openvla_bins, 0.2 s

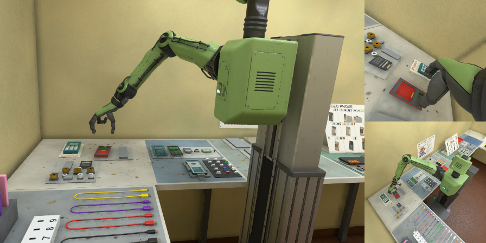R -369 43 1280, -8 97 24, -99 -5 -12, 67, tips 15 6 125, 23 88 126, 6 88 125, -10 40 66. Base. Camera 478, 7 -97 -23

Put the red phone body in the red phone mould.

127 143 132 128 128 128 178 128 128 128 128 128 128 128 128 128 128 128 128 128 128 128
